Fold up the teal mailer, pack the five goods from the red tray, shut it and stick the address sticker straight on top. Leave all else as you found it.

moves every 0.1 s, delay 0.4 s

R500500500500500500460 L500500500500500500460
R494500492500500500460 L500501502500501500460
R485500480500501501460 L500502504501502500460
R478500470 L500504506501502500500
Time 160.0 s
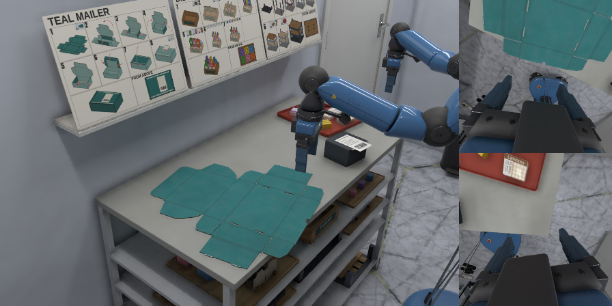C529 R669668694500600500541500591094e702621622 L553656516500600500541500591094e627619494

R472500464499501501460 L500505508501503501500
R469500461499501501473 L499506508502503501465
R469500460499502502500 L500506508502503500500
R470500460 L500505509501503500500
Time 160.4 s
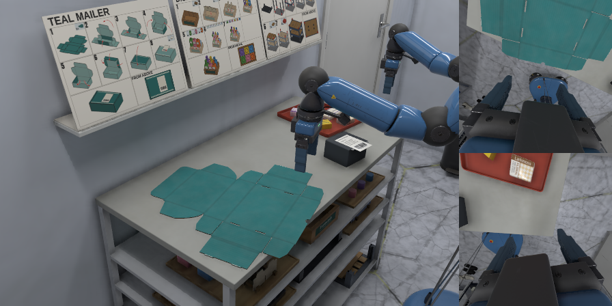C529 R665668688499600500542500591080e701623619 L553657517500600501543499590089e627619494

R470500461499501501500 L500505509501503500500
R470501461499502502500 L500506509501504501500
R469501461 L500506509502504501500
R469500460499501501500 L500506509502503500500
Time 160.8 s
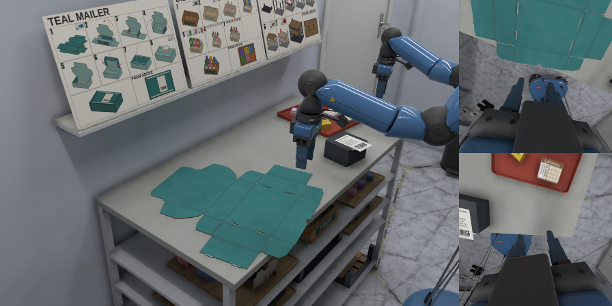C529 R651668670497600500544502590046e699627609 L553660521500600503547498588046e627619495

R470499460499501502500 L499505508501503500500
R470500460499501502500 L500505508501503500500
R470501461499502502500 L500506509502503501500
R469501461 L500506509502504501500
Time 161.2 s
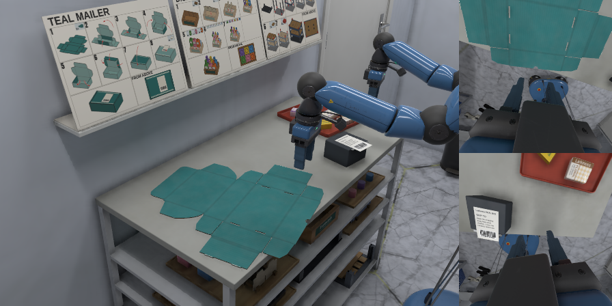C529 R637669653496600499546503589046e697629601 L553663525499600505552496585046e627619496

R469500461499501501500 L501506509501504500500
R470499461499501502500 L500505509501503500500
R470500461499502502500 L500506509501503500500
R472500465 L500505508502503501500
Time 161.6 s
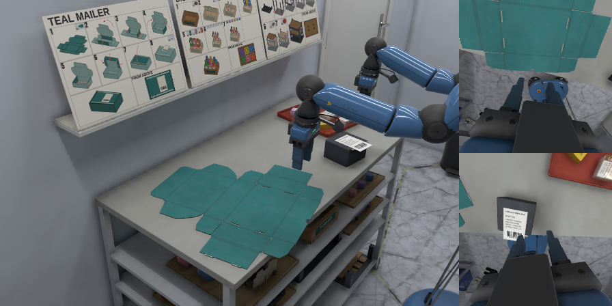C529 R623669635493600498548505587046e694629595 L552666529499600507556495582046e627618497

R478500471500501501500 L500504506
R487499482 L500502503500501500500
R495499493 L500500501500501500500
hold
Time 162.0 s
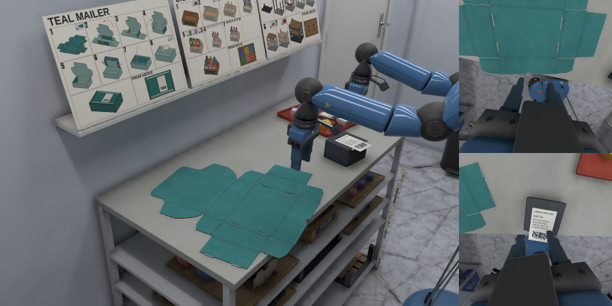C529 R610669617492600498550506586046e688628591 L552668533499600509561493579046e627618499

hold
hold
hold
L500500500
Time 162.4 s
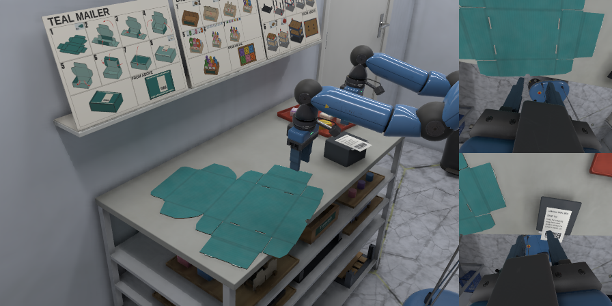C529 R605669611491600498551506586046e685627589 L552669534499600510562493578046e626617499

B502501501
B506503502
B510504502
B513506503
B517508505
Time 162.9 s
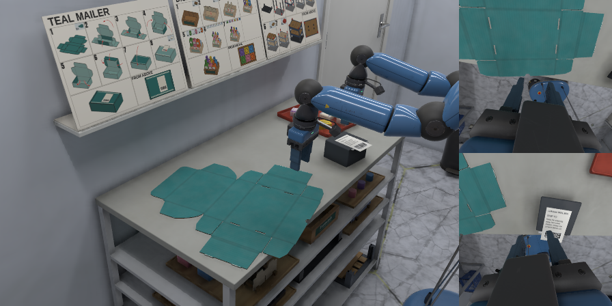C529 R605669611491600498551507586046e685627589 L552669534499600510562493578046e627618499

B520509506
B522510506
B525512507
B527513508
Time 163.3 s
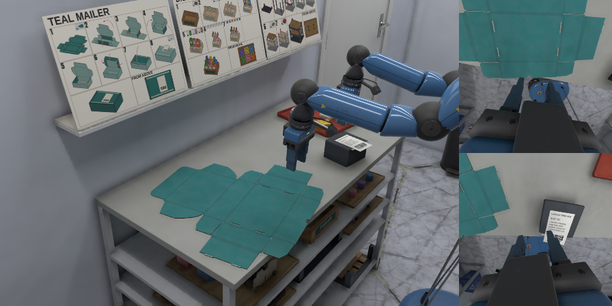C529 R600669610491600498550507586046e680627588 L548669533499600510561493579046e622618498

B529513508
B530514509
B532515509
B532515509
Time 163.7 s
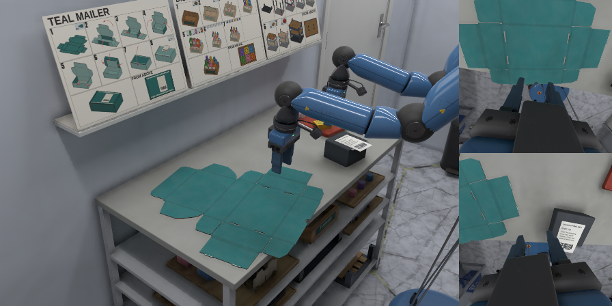C529 R587669608491600498548507587046e667627587 L537669530499600510560493580046e612618496

B532515509
B531515509
B531514509
B530514509
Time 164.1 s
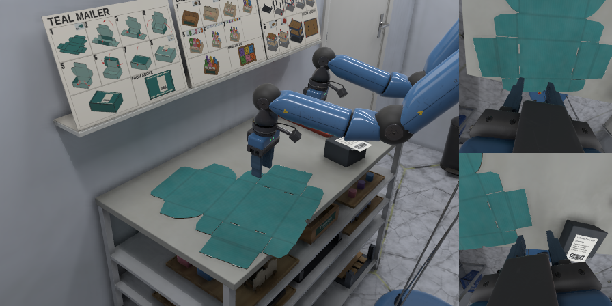C529 R570669604491600497546507589046e651627586 L521669524499600509558493581046e598618493

B528513508
B525512507
B523510506
B521509506
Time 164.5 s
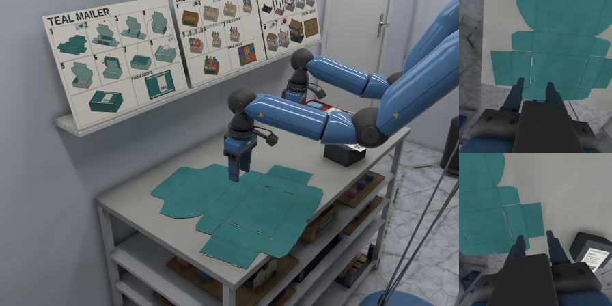C529 R551669599491600497543506590046e633627584 L505669519498600510555493583046e583618490

B518508505
B514507504
B511505503
B507503502
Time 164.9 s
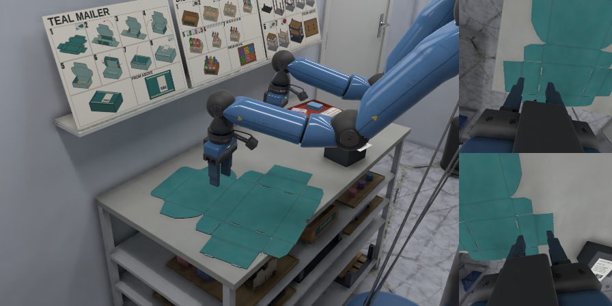C529 R537669595491600497541506591046e619627582 L492670514498600509553493584046e570618486

B503502501
hold
hold
hold
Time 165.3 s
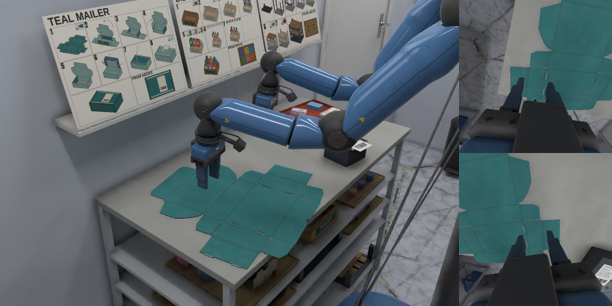C529 R528669593491600497540506591046e611627580 L485669511498600509552493585046e564618484

hold
hold
R499501500 L499501500
R500506500e500506500 L500506500e500506500
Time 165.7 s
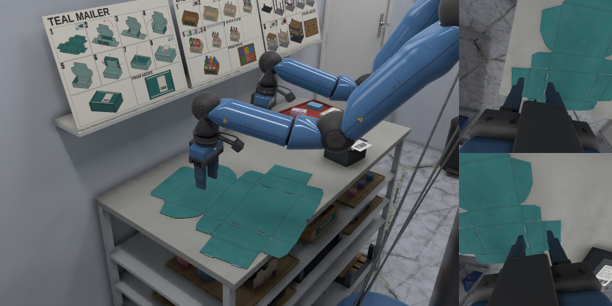C529 R528669593491600497540507591046e610627580 L485669510498600509552493585046e563618484

R501514500e500515500 L501514500e500515500
R501521500e501521500 L501521500e500521500
R500524500e501521500 L500524500e500521500
R500524500e501520500 L500524500e500520500
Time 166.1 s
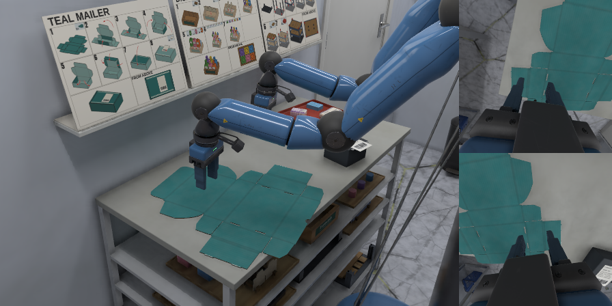C529 R527669593491600497540507591046e610627580 L484669510498600509552493585046e563618484

R500520500e500519500 L500521500e500520500
R500514500e499519500 L500514500e500520500
Re499512500 Le500513500
hold
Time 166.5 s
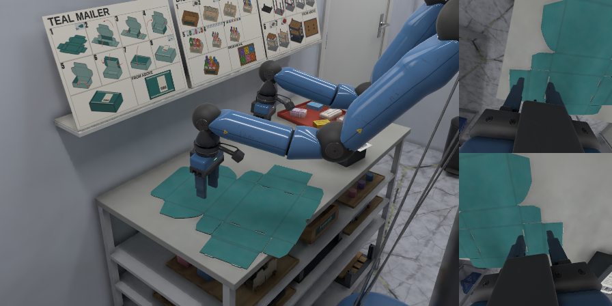C529 R528678593491600497540507591046e610635580 L485678510498600509552493585046e563625484

hold
R501501500
hold
R500503500 L500503500
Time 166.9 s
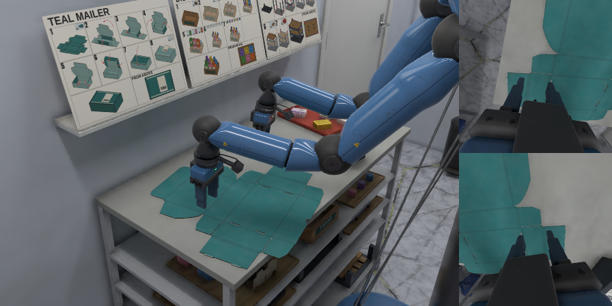C529 R527685593491600497540507591046e610643580 L484685510498600509552493585046e563633484

R499516500499499499500 L500516501499501499500
R499530500499498498500 L500530502499502498500
R499535501499498497500 L499535503499503498500
R498535501499497497500 L499535504498503498500
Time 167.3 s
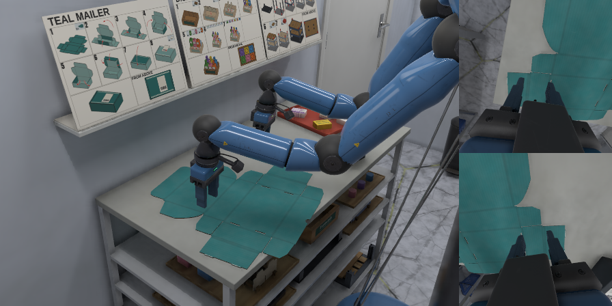C529 R528684593491600497540507591046e610642580 L485685510498600509552493585046e563633484

R498535501499497498500 L500535504498502498500
R499534501499498498500 L500533503499502498500
R500525500 L500524502
R499514499 L500515501
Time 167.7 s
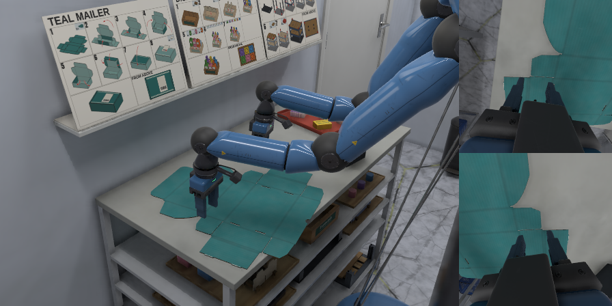C529 R527696593495600495538506592046e609642580 L484696511501600508554493584046e561631485

R500511499 L501512500500500500500
R501510499 L501510500
R500506499
L500504501
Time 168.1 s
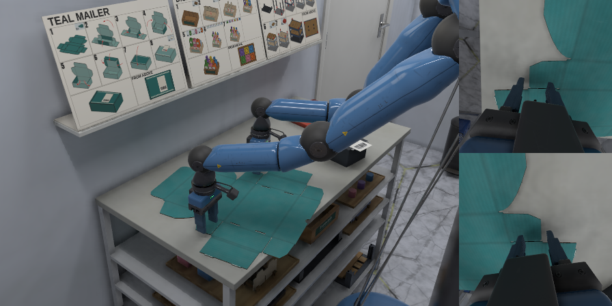C529 R526710593498600494535507593046e605640581 L484710512504600506557493582046e554625488

hold
hold
R498504494 L503504505
R495504490 L505503510
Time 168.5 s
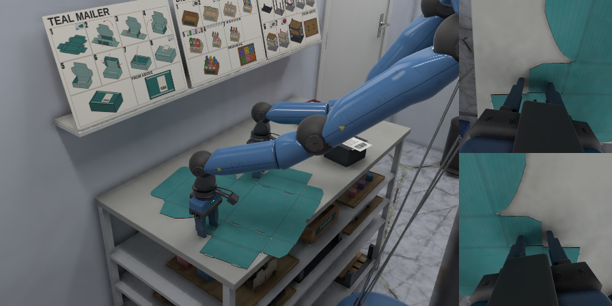C529 R526713593497600494535506593046e604640581 L484713512504600506557493582047e552622489

R495501490 L505501509
R497498495499500501500 L503498505502500500500
R497495496501500507500 L502495504505500505500
R498491496503500513500 L502491505508500510500
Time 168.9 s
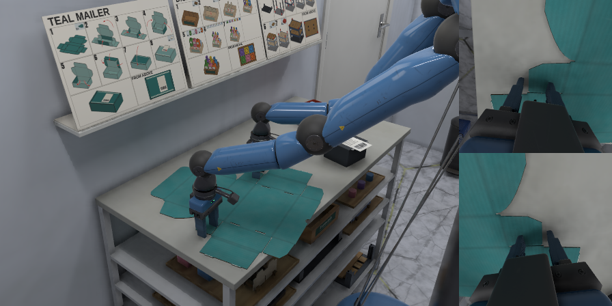C529 R526713592498600495535505593047e604640581 L485713513503600505557494582047e552622489

R498485493502505511500 L506486507507495508500
R494479490500513505500 L507481511504488503500
R490477486499510501500 L507479516501490499500
R489478483497502498500 L509479519500497496500
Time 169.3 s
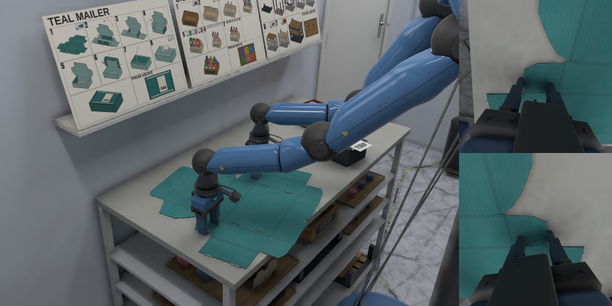C529 R525713591495600496536505593048e606641580 L485712515500600507556494583048e558628488

R488481479496499496500 L511482522499501494500
R488484478496499495500 L511485522498501493500
R488488477493499496500 L512489522501501491500
R488494476489499498500 L513494523505501490500
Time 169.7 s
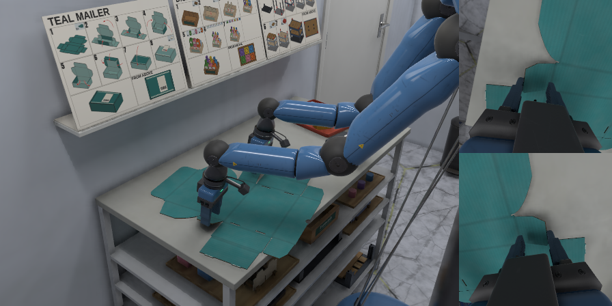C529 R524704588485599502547505588048e611643577 L486704518490599511546495589048e567635486

R488501475489499500500 L514500524507501492500
R488506475492500502500 L514506525507500494500
R489512478494500503500 L512512522506500496500
R491518482495500503500 L509518518505500498500
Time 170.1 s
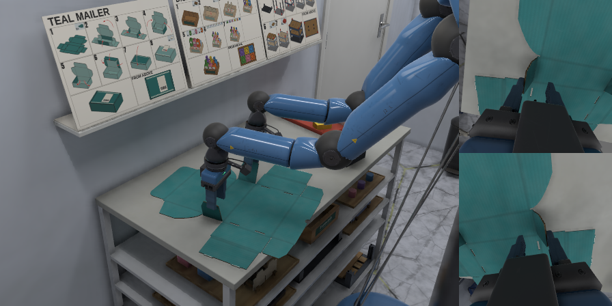C529 R518697579492600494546509588046e603639576 L491697527501600509546491588047e565633491

R494521489495500502500 L506521511504500498500
R497521496496500502500 L503522504504500498500
R500519500497500502500 L500520500503500499500
R501517501 L499516499
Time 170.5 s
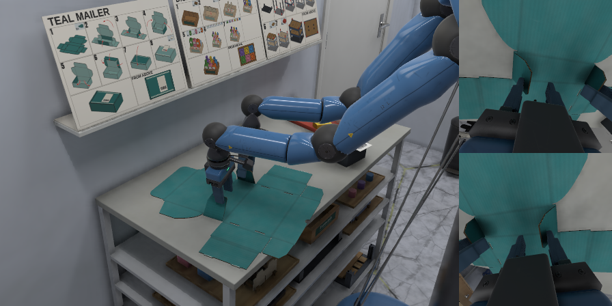C529 R513700568490598482545521587046e598636575 L497700538510598519545479587046e563630494

R501511501 L500510499
L500508499
R502496503502500498500 L498495497498500500500
R504478507504500496500 L496478492496500501500
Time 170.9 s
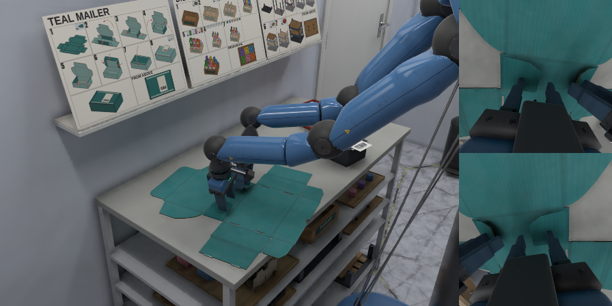C529 R511709565488596476545527585046e596635575 L498709541513596524545473585046e560628495

R510463516506500497500 L492463482494500503500
R520458526507500497500 L491458469493500503500
R534465525506500497500 L500465460494500503500
R544475517505500497500 L512475455495500503500
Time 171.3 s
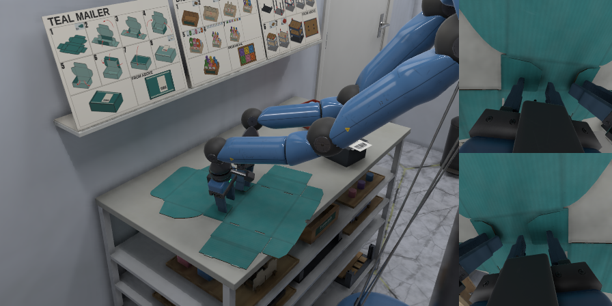C529 R512709566488597477545526586046e597635575 L498709540512597523545474586046e560628495

R551487507504500497500 L524487454495500502500
R554496498504500497500 L532496455496500501500
R556500494 L537500457497500501500
R557500493503500498500 L538500457497500501500
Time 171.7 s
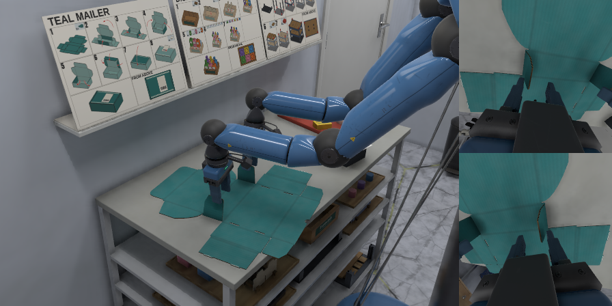C529 R520693575492599486546516587046e604640576 L495693528507599515546484587046e565633490

R557502492503498498500 L540502458497502500500
R556505491502495498500 L541506460498505500500
R548508490501493499500 L536508467498507500500
R536510490500492499500 L529510475499508500500
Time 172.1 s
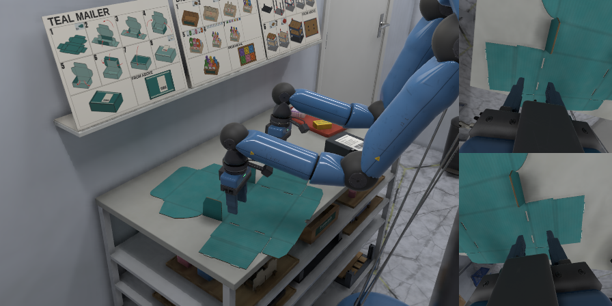C529 R543690575495599491546511588046e624648575 L508690509504599509546490588046e581644480

R521508494500493499500 L518508485499506500500
R508503498
hold
L500500500
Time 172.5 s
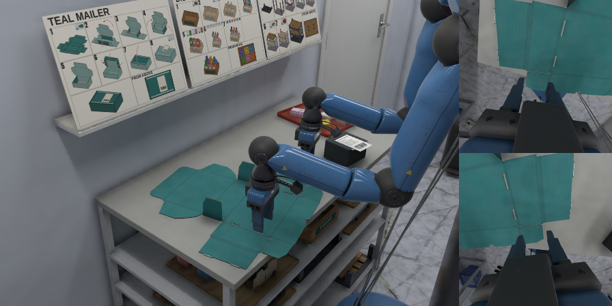C529 R567692571497600494541507591046e646651573 L525692492504600507552493585046e599650473

R499501500 L501500500
R500510499 L501509500
R500523498500501500500 L500523501500501500500
R499530498 L499530501
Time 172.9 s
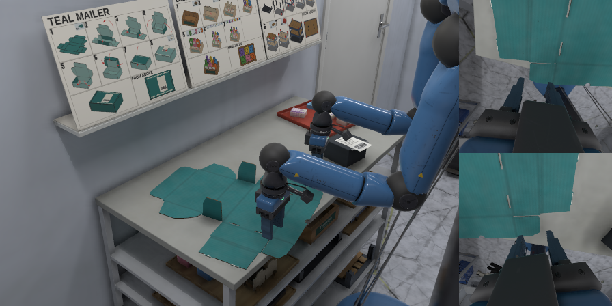C529 R572694570498600494535507593046e652651572 L529695488504600506557493582046e604651472

R498531499 L499531501
R499525499 L500525501
R500516499 L500516501
R500512499 L501511501
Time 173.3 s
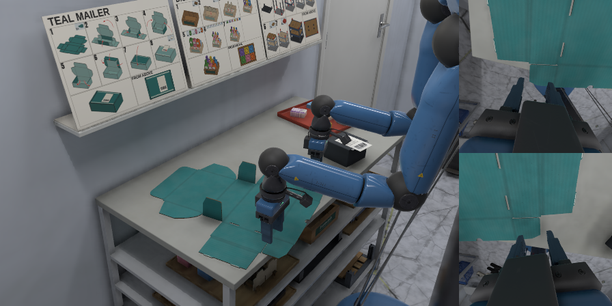C529 R572700569498600494536507593046e652651573 L529700488504600505557493582046e605651472

R500511499 L501511500
R500507499 L501508500
hold
R498504496499500500500 L502503504
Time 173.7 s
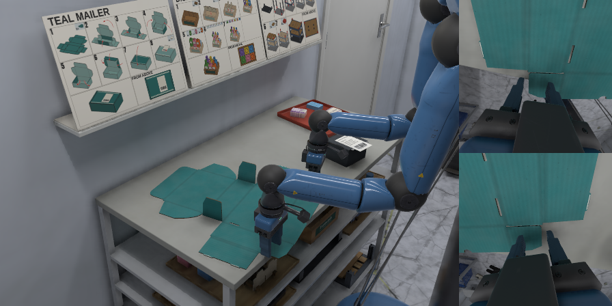C529 R571711569498600494536507593046e653651573 L529711489504600505557493582046e605651472

R496504491 L505503509
R495502490 L505501509
R496499493 L503498505
R497495495500500506500 L501494503505500503500
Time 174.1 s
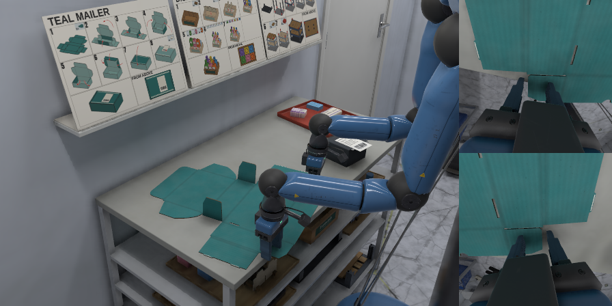C529 R571713569498600494536506593046e652651573 L529713489503600505557494582046e606651472

R496491495503501513500 L502491504509500509500
R495484493503506512500 L504486507508495509500
R493479490500512506500 L506481511504488504500
R490477487498510501500 L508478516501490499500
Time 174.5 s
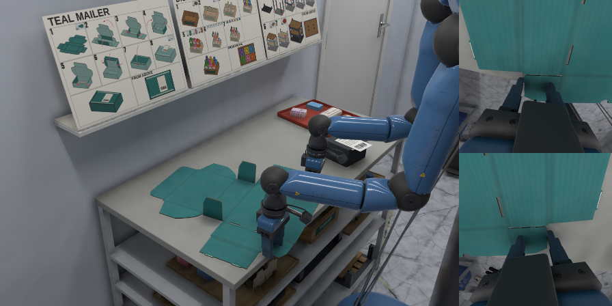C529 R571713567498600495536505593048e651651573 L530713491503600504557495582048e607651472

R488477483496502498500 L509478518500497495500
R487479479495499497500 L511483521500501493500
R487483478496499495500 L510485521499502493500
R487488477493499496500 L512489522501502492500
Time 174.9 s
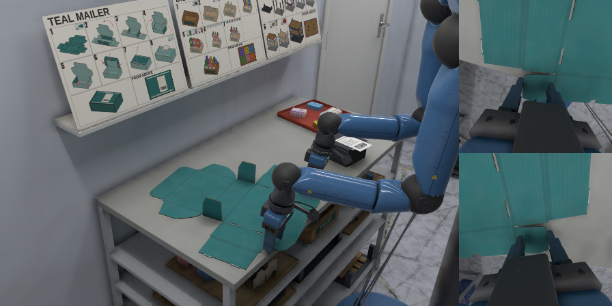C529 R569707565486599502545505589048e657651573 L531706492490599511549495587049e614651470

R488494476489499498500 L513494523504501490500
R488501476489499501500 L514500524506500491500
R487506476492500503500 L514506524507500494500
R488512478494500503500 L512512522506500497500
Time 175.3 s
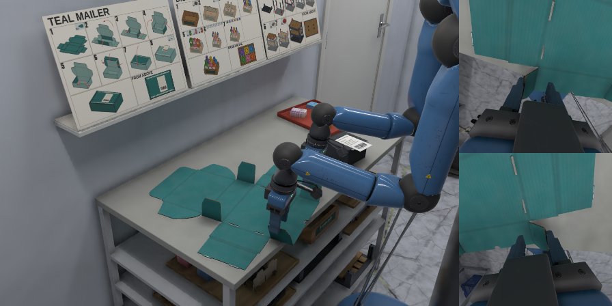C529 R564698557491600497547507588046e648651572 L535698501497600509547493588047e612651471

R491518482495500502500 L510518518505500497500
R494521488495500502500 L506521511505500497500
R497522495496500503500 L502522504505500498500
R500520500497500502500 L501520501
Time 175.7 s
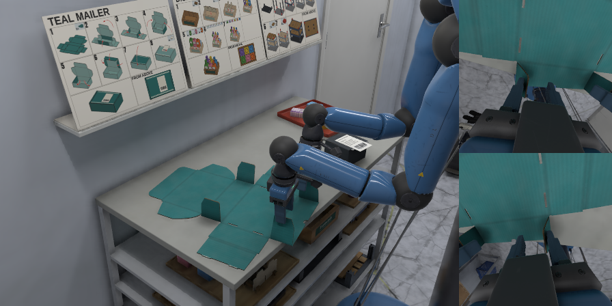C529 R559698547491598483546519587046e642651571 L541698512509598516546481587047e609651473

R501516501 L500517499
R501510501 L500510499
hold
R502494503502500498500 L498495496498500500500
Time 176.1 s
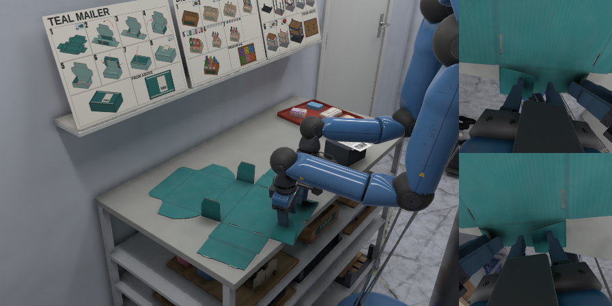C529 R556707541488596477546526585046e641651571 L543707517513596524545473585046e610651472

R505477508504500497500 L496477492496500501500
R508464517505500497500 L489464484495500502500
R514461528506500496540 L484461474494500503540
R513468539507500496540 L476467469494500504540
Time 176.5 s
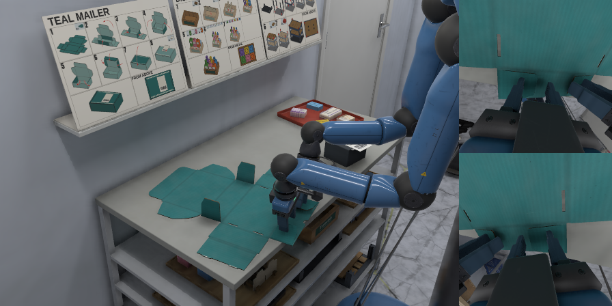C529 R556710541486596476545528585045e642651571 L544710517512596524546473585045e610651472

R507478546506500497540 L466477469494500503540
R500491550505500497540 L457491472495500502540
R493501552504500497500 L452502476496500502540
R491506553504500498500 L450506478496500502535
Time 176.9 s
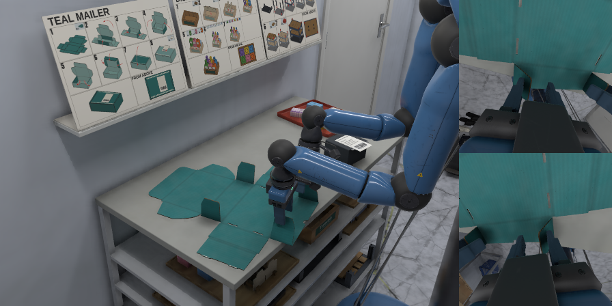C529 R559697549491598483546519586046e643651572 L539697510509598517546481587046e608651473

R491507553504500498500 L452506478496500502500
R495504537 L467503484
R499500515 L487500493
R501499503 L499499498499500501500
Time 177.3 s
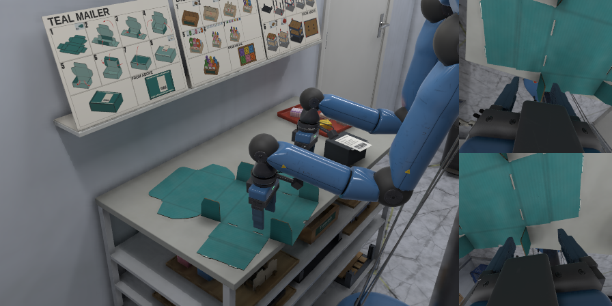C529 R560692570495599490547511588094e641651573 L522692497506599510547488588073e595649474

hold
R500500500501500500500
hold
hold
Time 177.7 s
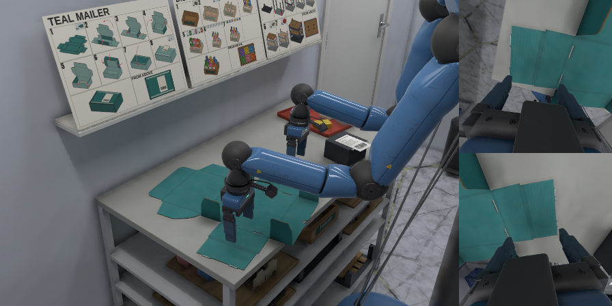C529 R557694586497600492547508588094e637651575 L507694491505600507547492588094e583645475

hold
hold
R501499500
hold
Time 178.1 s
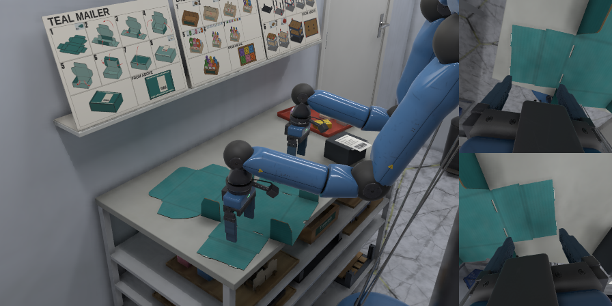C529 R558694586497600494547507588094e637651575 L508694491504600506547493588094e584645475

hold
hold
hold
R498513505500497500500 L492514497500503500500
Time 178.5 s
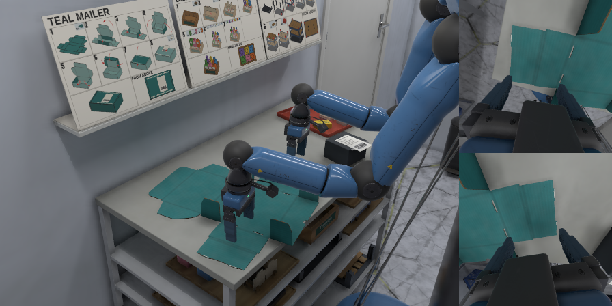C529 R558694586497600494547507588094e637651575 L508694491504600506547493588094e584645475

R495527511500493500500 L484527493500507500500
R494531513500492500500 L481531492500508501500
R493529512500492501500 L482531493500507501500
R496522507 L490523496
R499514502501499500500 L497514499500502501500
